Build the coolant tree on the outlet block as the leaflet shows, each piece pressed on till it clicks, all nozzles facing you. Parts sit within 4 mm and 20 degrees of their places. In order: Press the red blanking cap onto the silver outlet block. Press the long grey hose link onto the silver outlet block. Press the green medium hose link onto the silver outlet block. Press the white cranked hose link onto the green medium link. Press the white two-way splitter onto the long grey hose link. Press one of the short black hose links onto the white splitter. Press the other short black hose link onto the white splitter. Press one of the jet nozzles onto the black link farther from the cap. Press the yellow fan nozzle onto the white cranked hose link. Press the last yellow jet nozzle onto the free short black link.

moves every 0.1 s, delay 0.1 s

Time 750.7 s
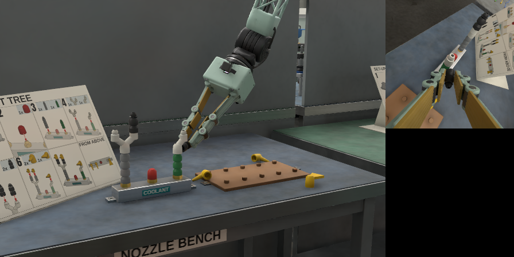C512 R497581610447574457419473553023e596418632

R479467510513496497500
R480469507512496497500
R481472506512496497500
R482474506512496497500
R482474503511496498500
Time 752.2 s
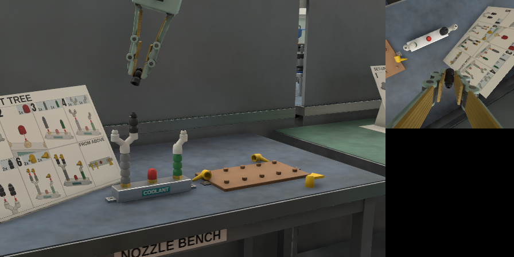C512 R461536610474596507404473502023e596411601

R472500458524491495500
R478513450525491495500
R486526447525491496500
R493537447524491496500
R501541452521491496500
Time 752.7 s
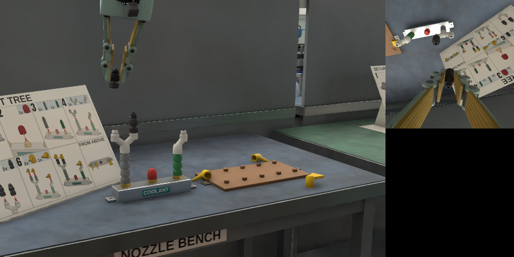C512 R450540587480590539403488478023e582438574

R505540459517493496500
R507535470512495497500
R506533479507497498500
R505523488503498499500
R502511495
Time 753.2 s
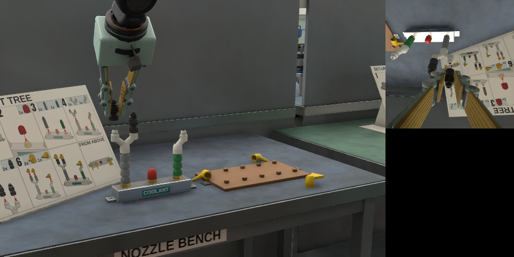C512 R452558570480579558406500467023e579459553

R501502499
hold
hold
hold
R500505500
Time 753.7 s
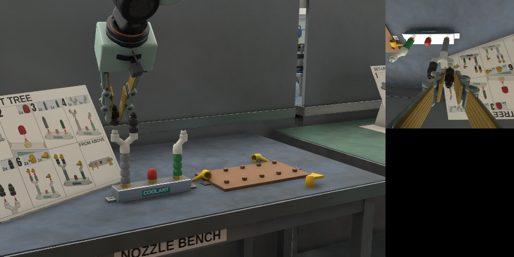C512 R452559570480579557406500467023e579459552

R501511501
R501514502
R501513501
R500512501498500499500
R499513502497500499500
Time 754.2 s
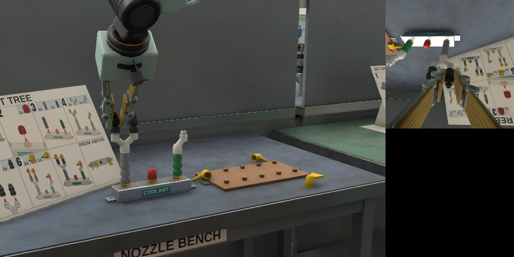C512 R453565570480579557406500467023e578461552

R499513503496500499500
R499516503496500499500
R499517503
hold
hold
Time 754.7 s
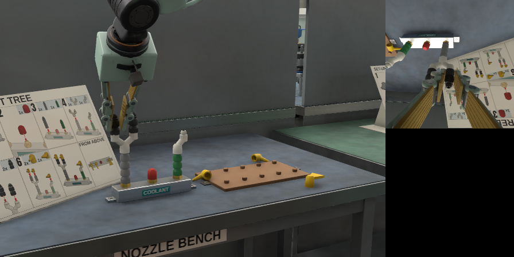C512 R452565570480581555406499467023e578462553

R500510502498500499500
R500505500500500499500
R500501500
R500497499501500500500
hold
hold
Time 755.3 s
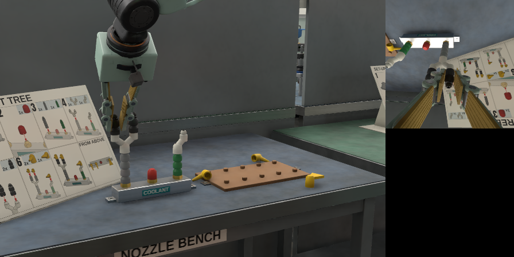C512 R453565570480580556406499467023e578461553

hold
R500496499501500500514
hold
hold
R500499499
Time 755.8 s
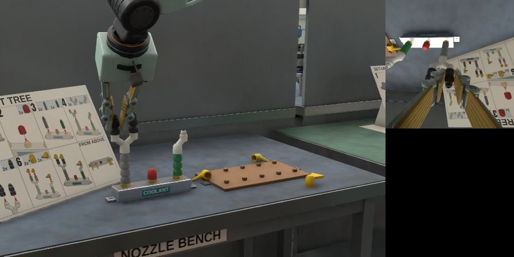C512 R452565570480580556406499467029e578461552

hold
hold
R501498498
R502494496
R505486492500500499500
